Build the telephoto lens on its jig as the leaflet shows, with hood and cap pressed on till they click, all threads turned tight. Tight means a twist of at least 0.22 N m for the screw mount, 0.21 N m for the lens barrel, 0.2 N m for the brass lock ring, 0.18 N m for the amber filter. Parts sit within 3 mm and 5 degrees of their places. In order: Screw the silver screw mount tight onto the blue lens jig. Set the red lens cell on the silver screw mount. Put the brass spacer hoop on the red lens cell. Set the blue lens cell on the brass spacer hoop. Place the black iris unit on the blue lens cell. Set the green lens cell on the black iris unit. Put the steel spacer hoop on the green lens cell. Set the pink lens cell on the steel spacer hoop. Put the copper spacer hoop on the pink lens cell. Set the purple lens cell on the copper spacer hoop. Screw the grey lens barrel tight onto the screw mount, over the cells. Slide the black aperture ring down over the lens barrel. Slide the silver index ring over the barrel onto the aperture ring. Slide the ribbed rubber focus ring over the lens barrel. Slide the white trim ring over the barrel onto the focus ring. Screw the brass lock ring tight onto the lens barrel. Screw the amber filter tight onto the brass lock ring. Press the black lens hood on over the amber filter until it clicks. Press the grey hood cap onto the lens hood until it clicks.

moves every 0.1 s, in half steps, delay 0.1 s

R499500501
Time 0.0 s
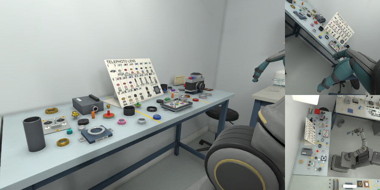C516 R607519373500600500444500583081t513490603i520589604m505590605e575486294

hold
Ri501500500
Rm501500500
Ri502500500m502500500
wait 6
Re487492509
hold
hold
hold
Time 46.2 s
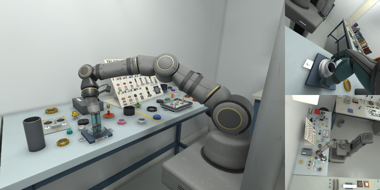C516 R458568384500600500533500406068t513499604i520580605m506580606e524513395

R501500501500500500500t500501500i500498500m500499500
Rt500505500i500494500m500496500
Ri500494500
Rt500505500i500494500m500495500
Rt500505500i500494500m500495500
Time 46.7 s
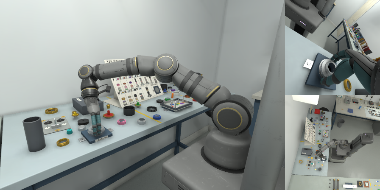C516 R458568384500600500533500406060t513503604i520574605m506577606e523513395

Rt500505500i500494500m500495500
Rt500505500i500499500m500495500
R501498501t500501500i500499500m500499499
Rt500516499i499491500m500493499
Rt502531495i498483499m499486497
Rt503539490i498479497m499481496
R500498500500530500500
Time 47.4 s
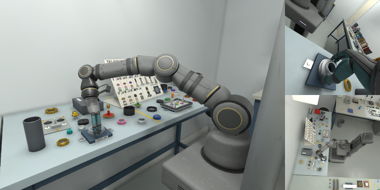C516 R458568384500600500533500406051t513508605i520571605m505572605e524513395

R500498500500570500500t503538489i498479496m500480495
R500498500499604501500t503538489e577418511
R500498500499622501500
R500498500499630501500
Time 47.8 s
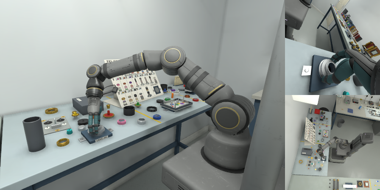C516 R458568384500600500486500401050t512508605i521570605m506571605e534502397

R501498501500632500500
R500498503500630500500
R500498503500630500500t505540489
R501500504500628500500
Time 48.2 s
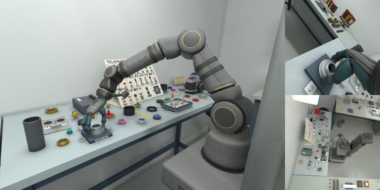C516 R458568384501600500422500437050t511508605i521569605m506571605e546488388

R501500504501626501500
R501500504501618501500t507539489
R503500506501604501500
R501500504499592501500
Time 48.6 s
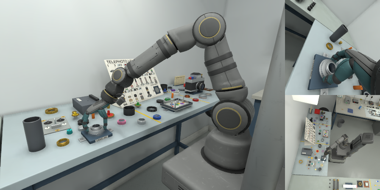C516 R458568384501600500400501493050t511508605i521570605m506572605e550483377

R501500504499588501500
R503500503500588500500
R501500504501588499500t507538489
R501500504503598497500
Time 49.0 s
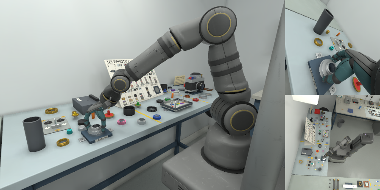C516 R458568384500600498412501548050t511509604i521570605m506573605e550481362

R501498504503612497500
R501498504503624497500
R501498504504630499500
R503498503503630497500
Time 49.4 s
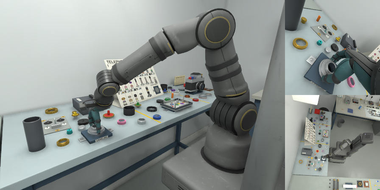C516 R458568384500600499460501592051t514508605i521570605m506572605e541486354

R503498503501630499500
R501498501500618500500
R503498500500602500500
R503498500499586499500
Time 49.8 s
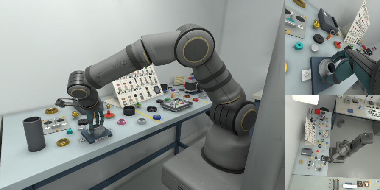C516 R458568384499600500521500598050t512508605i522570605m506572605e531494349

R504498502499578499500
R506498500499560499500t510538489
hold
R504498502500518500500t514538489i495478496m498479495
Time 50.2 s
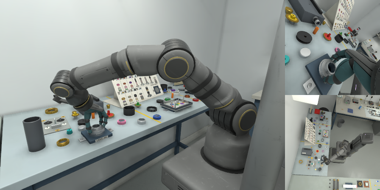C516 R458568384500600500559500581050t507509604i523570605m507572605e521504350

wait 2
Rt516538488
Rt513528494i496485498m498485497
Rt504508500i499496500m499496500
Rt500499500i500501500m500501500
Rt500499500i500501500m500502500
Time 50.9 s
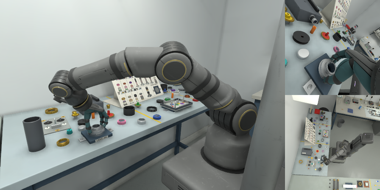C516 R458568384500600501561499579050t507508604i523570605m506572605e521504350

Rt500499500i500502500m500503500
Rt501499500i500502500m500503500
Rt502494500i499506500m500506500
Rt505488499i499511500m500511500
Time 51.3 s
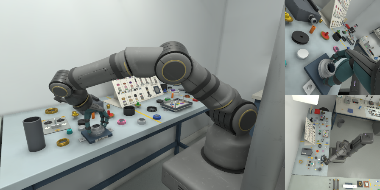C516 R459568384500600500562500579056t506505604i523572605m507574605e520504351

Rt505490500i498509500m499510500
Rt504495500i498504500m499505500
R501494501t502500501m499499500
R500474503t501502501i499499500m499497500
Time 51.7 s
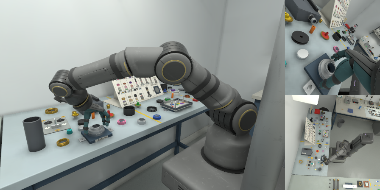C516 R458568384500600500562500578076t511495604i521582605m506585606e520504351

R502452509500498500500m500497500
R510438534500492500500
R521442565500488500500
R534460596500484500500t500501500
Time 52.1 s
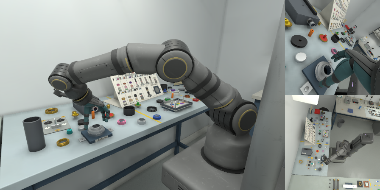C516 R459562386500600500561500579072t512497605i520581605m506582605e522502352

R544480620500482500500
R553492630500480500500e537460529
R562498630500478500500
R567498628500478500500
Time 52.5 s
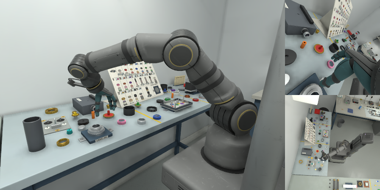C516 R466557406500600500551500586071t513498605i520581605m506582606e529494358

R570498628500478500500
R572500627500478500500
R575500627500478500500
R578500624500480500500
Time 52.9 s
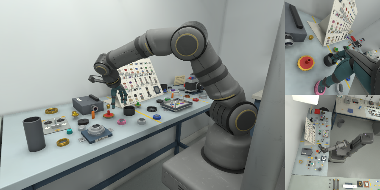C516 R477557427500600500540500592071t513498605i520581605m506581606e535489364

R579498623501480501500
R583498619501480501500
R588498615501478501500
R595498608500478500500
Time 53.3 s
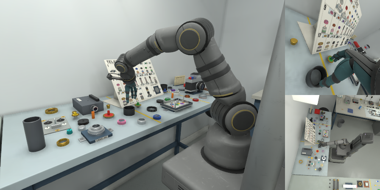C516 R491557447500600500529501596071t513498605i520581605m506581606e541486370

R603500601501478499500
R612500593501480499500
R618500585501480501500
R624500574501480501500
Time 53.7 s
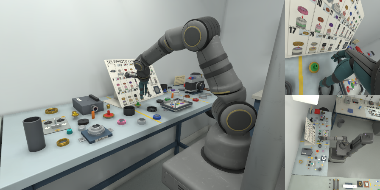C516 R508557464500600500516500599071t512498605i520581605m506581606e547484376

R629498564501478501500
R632498556501478499500
R635498550501478499500
R638500548501480499500
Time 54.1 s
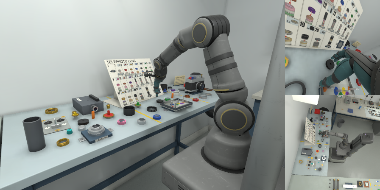C516 R526557473499600500506500600071t512498605i520581605m506581606e554482379

R638500545500480500500
R638500545500478500500
R638498548500478500500
R638498551501478499500
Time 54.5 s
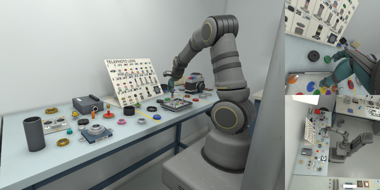C516 R549558481499600500494500600071t512498605i520581605m506581606e562481383

R638500553501478499500
R636500555501478499500
R633500557500478500500
R629504561500478500500
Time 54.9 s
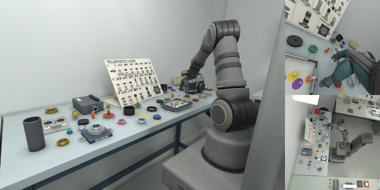C516 R571558489500600500482500598071t512498605i520581605m506581606e569484391

R620514561501480501500
R601534552503482500500
R573546539503484500500
R541538522
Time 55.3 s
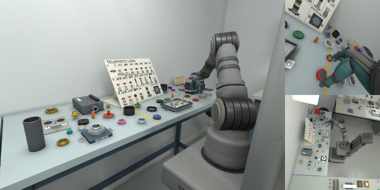C516 R592560499499600499470500595071t512498605i520581605m506581606e579492404

R518520511
R506506503
hold
hold
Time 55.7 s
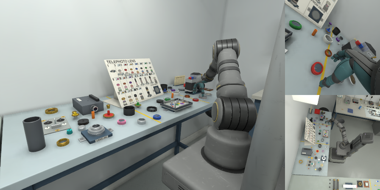C516 R597565502499600500466500594071t512498605i520581605m506581606e582496408

hold
hold
hold
R496500498
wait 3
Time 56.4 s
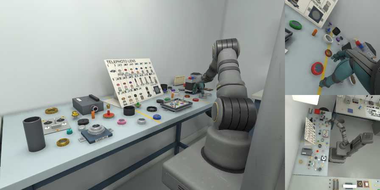C516 R597565502499600500466499594071t512498605i520581605m506581606e582496408

Rt500499500i500499500
Rt500504500i500495500m500496500
Rt500504500
Ri500495500m500495500
Rt500503500i500496500m500495500
Rt500503500
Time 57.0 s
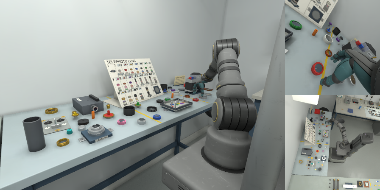C516 R597565502499600500466500594062t513502605i520576605m506577605e582496408

Rt500503500i500498500m500497500
Rt500499500m500499500
Rt500509500i500494500m500495499
Rt500501500i500499500m500499500
Rt500506500i500497500m500496500
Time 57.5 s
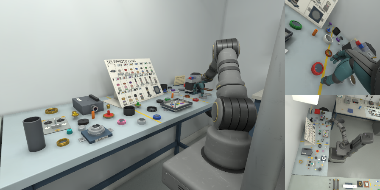C516 R597565502499600500466500594051t513508605i520570605m506571605e582496408

R489510494t500498499i500503500m500502500
R474528483499500499500
R468540480
R477546486
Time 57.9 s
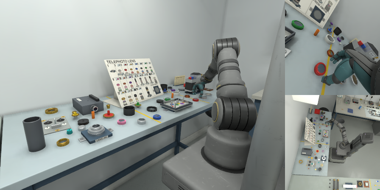C516 R594568500500600500466500594054t513506604i520573605m506573605e581495407

R489538494t500499500
R496530498
R499518499
R500508500
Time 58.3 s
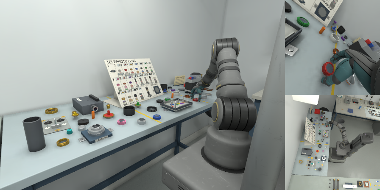C516 R592574499500600500466500594056t512505604i520573605m506573605e581496407

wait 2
Rt500505500i500497500m500497500
Rt500506500i500495500m500495500
Rt500506500
Rt500506500i500495500m500495500
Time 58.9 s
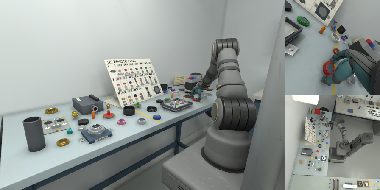C516 R592574499500600500466500594051t513508604i520571605m506571605e581496407

Ri500495500m500495500
Rt500504500i500495500
Rt500504500i500495500m500496500
Ri500495500m500496500
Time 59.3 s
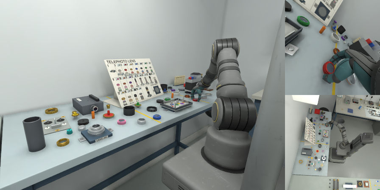C516 R593574499500600500466500594040t513514604i520567605m506565605e581496407

Rt500504500i500495500m500496500
Rt500499500i500495500m500501500
Ri500495500
Rt500503500i500498500m500498500
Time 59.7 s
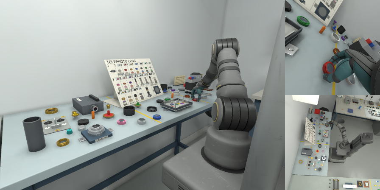C516 R593574499500600500466500594037t513514604i520563606m506563605e581496407

Rt501510499i499496499m500495499
Rt501515498i499494499m499493499
R499496499t501515497
R497476500500498500500i499493498m500493498
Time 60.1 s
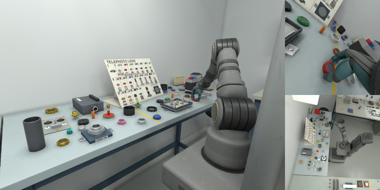C516 R593574499500600500466500594035t513515604i520563605m506562605e581496407

R496448498i499492498
R486416494500494500500
R469402487500492500500i499492499
R438412473500488500500
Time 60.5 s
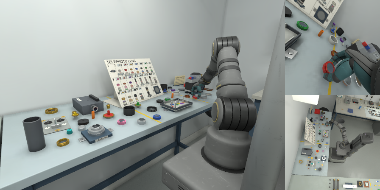C516 R591565498500600500464500593034t513516604i520562605m506562605e580492404

R407432460500486500500
R384462449500484500500
R374482447500486500500
R368494447499486501500
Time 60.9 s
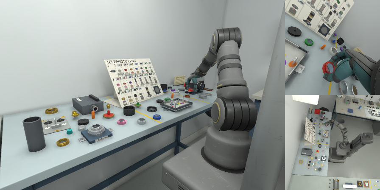C516 R579555493500600500458500591034t513516604i520562605m506562605e576487397

R367498448499486501500
R365500450499484501500
R365500450500484500500
R365500452500486500500
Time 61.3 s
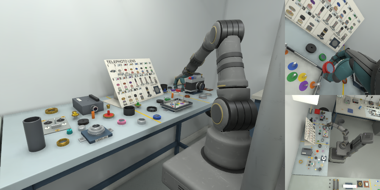C516 R557554484500600500451500587034t513516604i520562605m506562605e571483389

R363498454500486500500
R363500454500486500500
R364500451499484501500
R368500447499484501500
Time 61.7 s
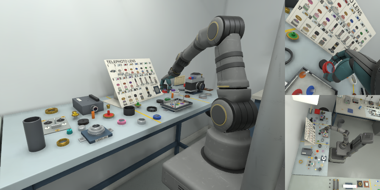C516 R534554476500600500444500583034t513516604i520562605m506562605e567481384

R371498441499486501500
R374498433500486500500
R379498423500486500500
R387500414500484500500
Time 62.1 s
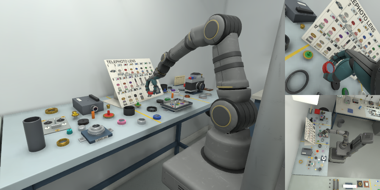C516 R510554465500600500436500577034t513516604i520562605m506562605e562481381

R393500406500484500500
R402500398500486500500
R409500391499486501500
R416498384499486501500
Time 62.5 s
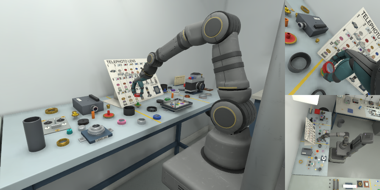C516 R492554449500600500430500571034t513516604i520562605m506562605e560480376

R422498382499484501500
R425498379500484500500
R429500378500486500500
R430500375500486500500
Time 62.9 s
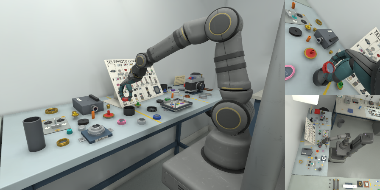C516 R479554429500600500424500565034t513516604i520562605m506562605e560479371

R431500376500486500500
R434498374499486501500
R437498374499486501500
R445500371499486501500
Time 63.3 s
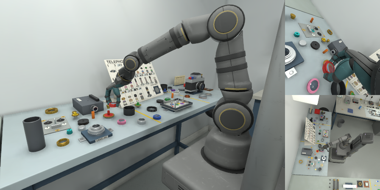C516 R469554411500600500419500559034t513516604i520562605m506562605e559479369

R452506376500486500500
R464522392500486500500
R474534418500488500500
R487530453
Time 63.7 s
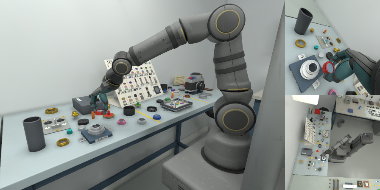C516 R459556388500600500414500552034t513516604i520562605m506562605e555480367

R494516478
R499504493
hold
hold
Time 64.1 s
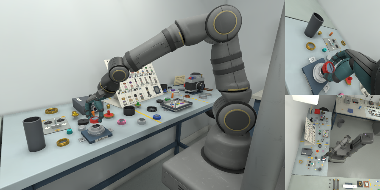C516 R458559384500600500413500550034t513516604i520562605m506562605e554480367

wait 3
R503500506
hold
hold
R501498501
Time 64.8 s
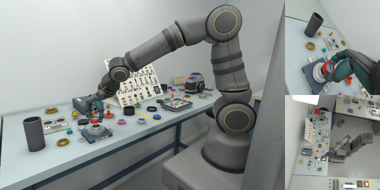C516 R458559384500600500413500550034t513516604i520562605m506562605e554480367

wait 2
R501500501
R501510501
R503522503
R500526503
R500524503
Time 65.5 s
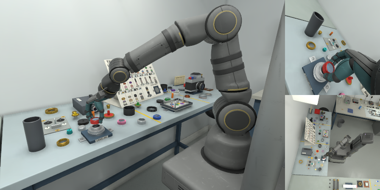C516 R459560384500600500413500550034t513516604i520562605m506562605e554480367

R500520503
R501518501
R501512501
hold
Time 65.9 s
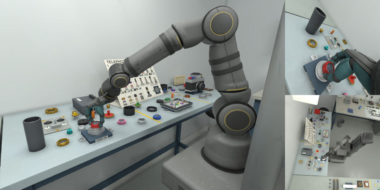C516 R458564384500600500413500550034t513516604i520562605m506562605e552481367

Rt500514498i500493499
hold
hold
Rt500507499i499496500m500497500
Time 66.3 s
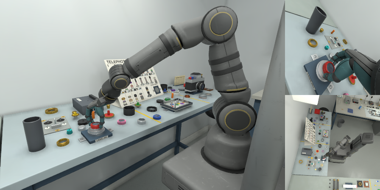C516 R458565384500600500413500550034t512516605i521562605m506562605e552481367

Rt501500500i499500500m500499500
Rt501499500i499501500m500501500
Rt501499500i500502500m500502500
Rt500498500i500502500m500502500
Rt500497500i500503500m500503500
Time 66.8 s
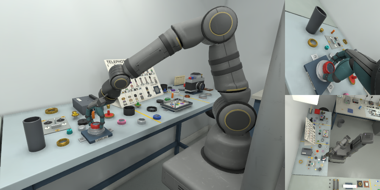C516 R459565384500600500413500550037t513514605i520564606m506564605e552481367

Rt500492500i500508500m500508500
Ri500508500m500508500
hold
hold
